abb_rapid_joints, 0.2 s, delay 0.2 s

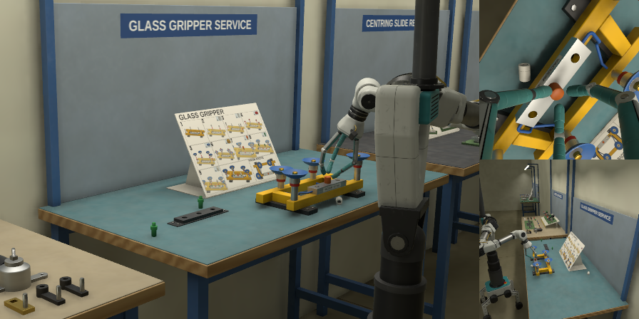R joints 116 124 -113 138 70 -77 27, 339 -549 102, 39 -4 -92, 90 -16 40, 23, tips 0 -18 199, 16 9 199, -14 8 200. Torso joints 374. Base. Camera -272 1604 618, 39 -90 -21, -92 -40 2
MoveAbsJ [116.3,123.5,-112.8,138.4,70.4,-77.4,26.9], vmax, fine, tool0;
g_MoveTo 22.8;
Set_thumb [0.0,-18.2,199.4];
Set_index [16.0,9.4,199.2];
Set_middle [-14.3,8.5,199.6];
Set_torso [373.6];
Set_base [0.0,0.0,0.0];

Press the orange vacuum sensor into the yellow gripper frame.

MoveAbsJ [114.9,104.2,-110.3,124.8,86.1,-94.0,31.3], vmax, fine, tool0;
g_MoveTo 9.4;
Set_thumb [0.0,-10.3,199.5];
Set_index [10.6,6.5,199.2];
Set_middle [-7.1,4.2,199.7];
Set_base [0.0,-0.1,0.0];
